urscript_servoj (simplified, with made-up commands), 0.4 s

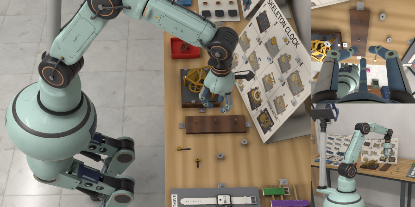R joints 23 17 82 5 71 93, 473 -189 130, 0 1 -100, -46 -89 -1, 32, tips 0 -24 147, 21 12 147, -20 12 147. Torso joints 148. Base. Camera 302 -1231 1315, -2 66 -75, 100 -2 -4
servoj([0.3998, 0.2925, 1.4283, 0.0888, 1.2399, 1.6238])
rq_move(198)
set_thumb([0.000, -0.024, 0.147])
set_index([0.021, 0.012, 0.147])
set_middle([-0.020, 0.012, 0.147])
set_torso([0.148])
set_base([0.000, 0.000, 0.0000])

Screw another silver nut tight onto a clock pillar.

servoj([0.5520, 0.4189, 1.2713, 0.1135, 1.2846, 0.7566])
set_base([0.000, 0.000, -0.0001])
